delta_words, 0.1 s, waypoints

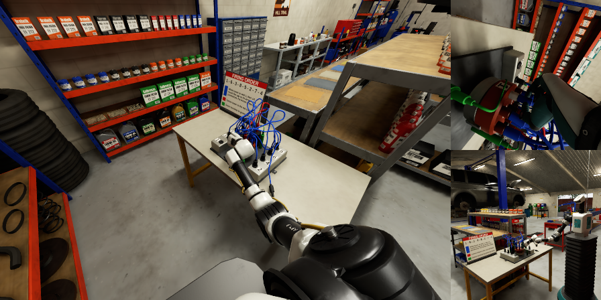R 81 572 702, 46 47 75, -87 7 49, 3, tips 17 34 107, 18 59 109, 7 45 63, -10 43 56, -22 42 51. Base. Head -30 42. Camera 725, 0 67 74, 100 0 0

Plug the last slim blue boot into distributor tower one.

R up 2 away 1 tipleft 1 close 3t503520487i505478484m500500500r500500500l500500500 B500500500 E501500
